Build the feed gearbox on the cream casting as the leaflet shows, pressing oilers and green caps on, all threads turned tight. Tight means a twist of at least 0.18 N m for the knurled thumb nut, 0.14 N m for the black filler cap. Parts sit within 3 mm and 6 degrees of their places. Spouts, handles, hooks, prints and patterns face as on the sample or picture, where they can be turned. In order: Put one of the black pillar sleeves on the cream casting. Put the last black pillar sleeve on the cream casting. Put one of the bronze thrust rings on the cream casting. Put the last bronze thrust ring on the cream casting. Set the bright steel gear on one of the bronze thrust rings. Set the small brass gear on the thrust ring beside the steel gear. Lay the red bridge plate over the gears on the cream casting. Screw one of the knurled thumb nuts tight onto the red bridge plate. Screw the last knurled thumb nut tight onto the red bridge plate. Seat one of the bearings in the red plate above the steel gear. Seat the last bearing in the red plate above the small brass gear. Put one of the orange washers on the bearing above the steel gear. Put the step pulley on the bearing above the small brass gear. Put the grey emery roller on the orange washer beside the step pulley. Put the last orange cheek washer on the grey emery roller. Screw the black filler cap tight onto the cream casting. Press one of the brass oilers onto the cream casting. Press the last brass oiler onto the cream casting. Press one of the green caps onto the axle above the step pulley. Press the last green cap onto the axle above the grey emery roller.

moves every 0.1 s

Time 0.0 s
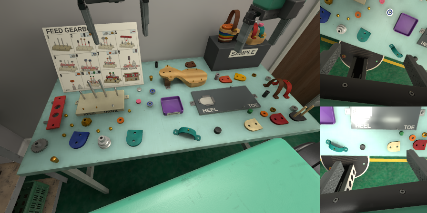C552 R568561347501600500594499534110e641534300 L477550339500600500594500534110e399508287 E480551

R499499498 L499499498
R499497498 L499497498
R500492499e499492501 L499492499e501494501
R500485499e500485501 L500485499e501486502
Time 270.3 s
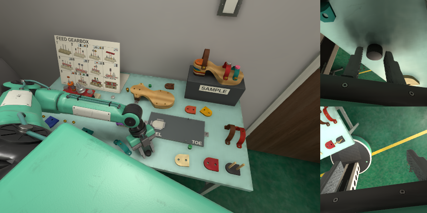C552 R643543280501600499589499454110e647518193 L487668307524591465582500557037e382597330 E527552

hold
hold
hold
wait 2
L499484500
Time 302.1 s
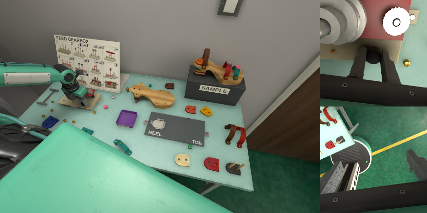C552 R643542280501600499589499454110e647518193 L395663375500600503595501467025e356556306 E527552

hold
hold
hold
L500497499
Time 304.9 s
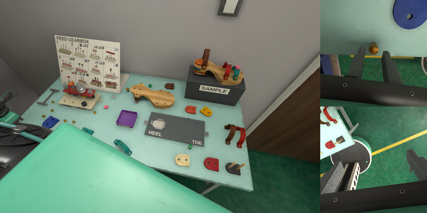C552 R643543280501600499589499454110e647518194 L337662335500600499593499464029e351534277 E527552

L500515499
L500513499
L500511499
L500506499
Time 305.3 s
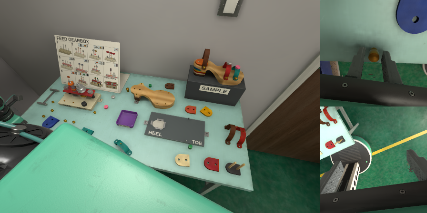C552 R643543280501600499589499454110e647518194 L337667335500600499593499464029e351537281 E527552

hold
hold
L500499499500500500471
hold
hold
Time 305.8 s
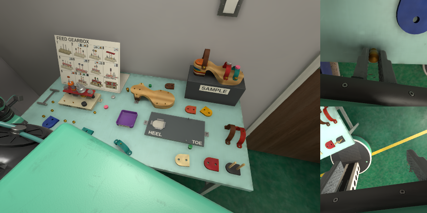C552 R643543280501600499589499454110e647518194 L336667335501600499593499464016e350538281 E527552

hold
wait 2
L503487503
L506475509
L513472521
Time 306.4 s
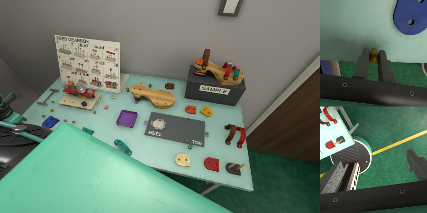C552 R643542280501600499589499454110e647518194 L338663337500600499593499464016e351535280 E527552

L520476533
L525483541
L525488543
L525490543
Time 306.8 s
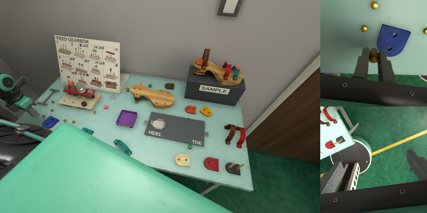C552 R643543280501600499589499454110e647518194 L347655354500600499593499464016e352537285 E527552

L525490542
L526492543
L525494543
L523498539
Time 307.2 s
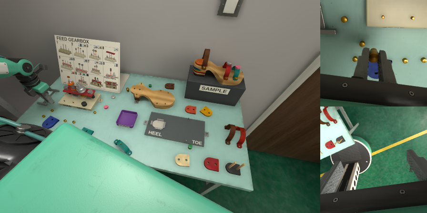C552 R643543280501600499589499454110e647518194 L358652373500600499593499464016e353545295 E527552

L519502532
L512508519
L505512507
L501509500
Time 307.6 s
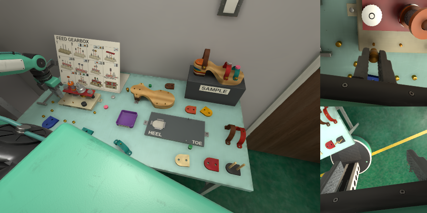C552 R643543280501600499589499454110e647518193 L364654382500600499593499464016e355553302 E527552

hold
hold
hold
L500505499
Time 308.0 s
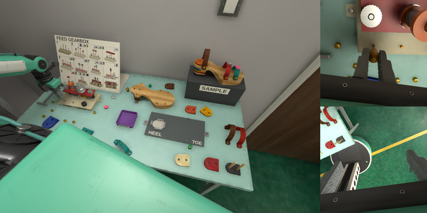C552 R643543280501600499589499454110e647518193 L364656382500600499593499464016e355553303 E527552

L500511500
L500511500
L500508499
L501507498
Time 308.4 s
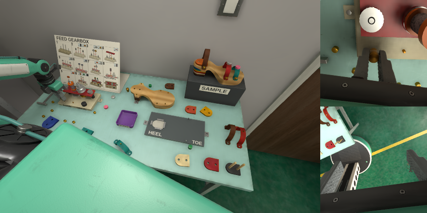C552 R643543280501600499589499454110e647518193 L364661382500600499593499464016e356555304 E527552

L501508498
L500509499
L500513499
L500519499
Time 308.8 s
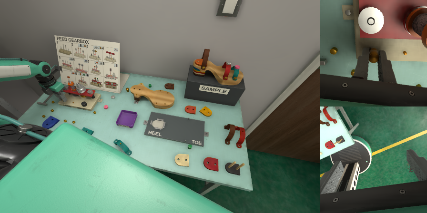C552 R643543280501600499589499454110e646518194 L363663383500600500593500464016e355556306 E527552

L500524499
L500525499
hold
hold
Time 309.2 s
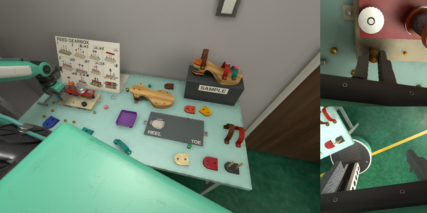C552 R642543281500600499589499454110e645518196 L362663384500600500593500464016e355557308 E527552

hold
L500518498
L500510498
L500505499
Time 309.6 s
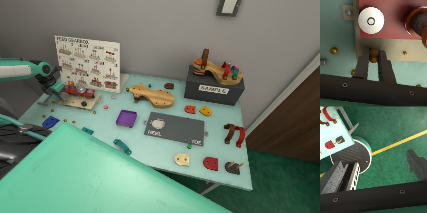C552 R642543281501600499589499454110e646518195 L363662383500600500593500464016e355556306 E527552

L500500499
L500498499
L500497499
hold
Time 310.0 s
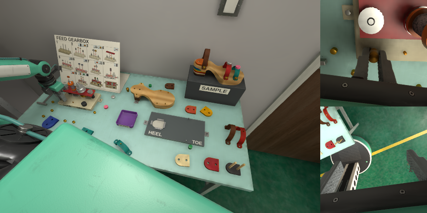C552 R643542280501600499589499454110e647518193 L364662382500600499593500464016e356555305 E527552

hold
L500497499500500500511
hold
hold
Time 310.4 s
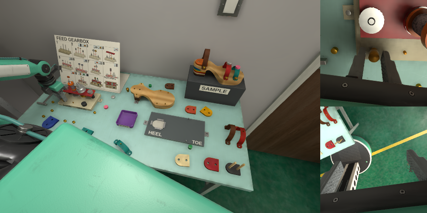C552 R643542280501600499589499454110e647518193 L364662382500600500593500464027e356555305 E527552

hold
L501492499
L501479499
L503465499
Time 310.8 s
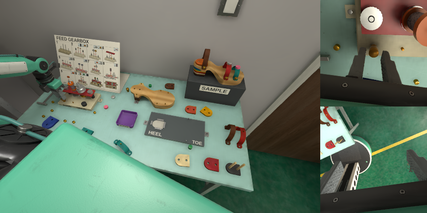C552 R643542280501600499589499454110e647518193 L364656382500600499593500464027e355554303 E527552

L509455501500499500500e495490486
L518455503500497500517
L529460507500495500500
L538471510500493500500
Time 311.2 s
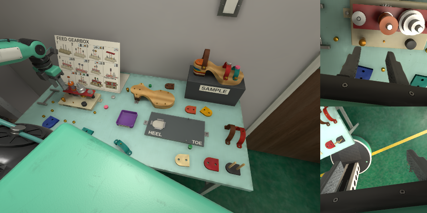C552 R643543280501600499589499454110e647518194 L373638385500600500595500469044e354550300 E527552

L545482512500492500500
L549491513500491500500
L550497513500491499500
L550501513500492499500
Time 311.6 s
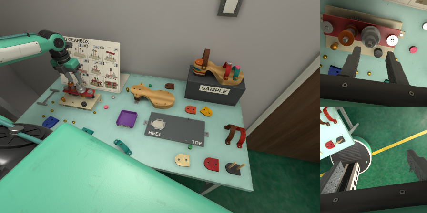C552 R643543280501600499589499454110e647518193 L394635391500600500598500482044e356557307 E527552

L550502513500492500500
L550501513500491500500
L550501513500491500500
L550501513501491500500
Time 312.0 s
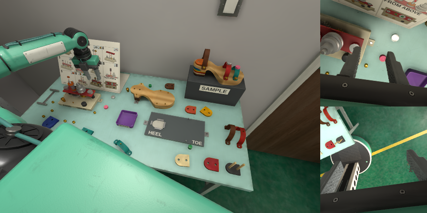C552 R643543280501600499589499454110e647518193 L416636397500600499600500495044e363568318 E527552

L549501512501492500500
L549502512500492500500
L549506513500492500500e531520530
L547513513500492499500
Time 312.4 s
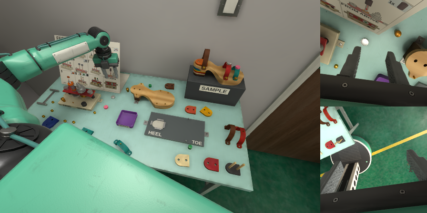C552 R643543280501600499589499454110e647518193 L437638403500600500600500508044e375577330 E527552

L543522511500492499500
L534530508500494500500
L521534505501497500500
L509532501501498500500
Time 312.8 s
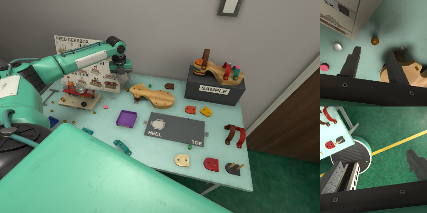C552 R642543280501600499589499454110e647518193 L449652406500600499599500515044e386586338 E527552

L502526499
L500515499
L500505499
L500500500
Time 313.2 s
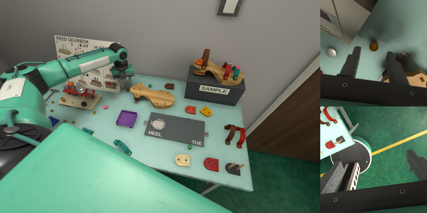C552 R642543280501600499589499454110e647518193 L450658406500600500599500516044e387589338 E527552

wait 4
L499499498
hold
L499499499
hold
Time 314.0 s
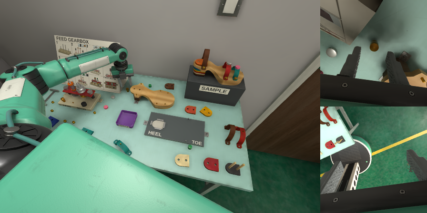C552 R642543280501600499589499454110e647518193 L450658406500600500599500516044e387589338 E527552

hold
L500506499500500500485
L500513499
L500516499
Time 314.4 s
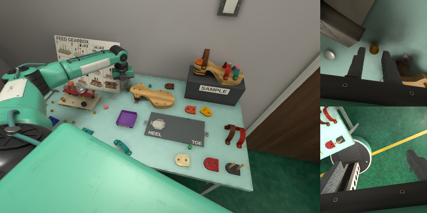C552 R642543280501600499589499454110e647518193 L450661406500600500599500516029e388590338 E527552

L500514499
L500513499
L500511499
L500506499
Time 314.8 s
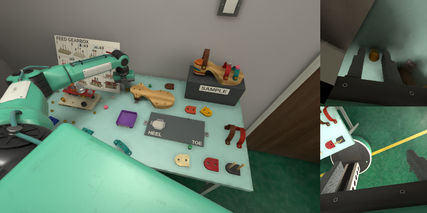C552 R642543280501600499589499454110e647518193 L450667406500600500599500516029e389592338 E527552

hold
hold
L500499499500500500471
hold
hold
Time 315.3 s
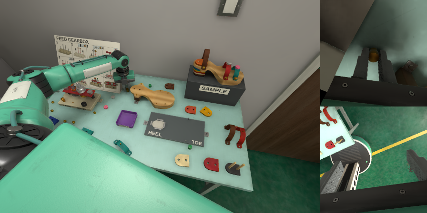C552 R642543280501600499589499454110e647518193 L450667406500600499599500516016e389593338 E527552

hold
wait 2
L498484499
L495468498
L485457494500501500500e483478495
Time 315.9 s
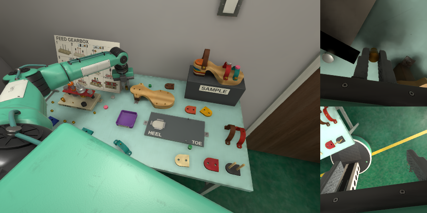C552 R642543280501600499589499454110e647518193 L449661406500600500599500516016e387590337 E527552

L474456489500502500500
L463462485500503500500
L457471482500503500500
L452479481499503500500
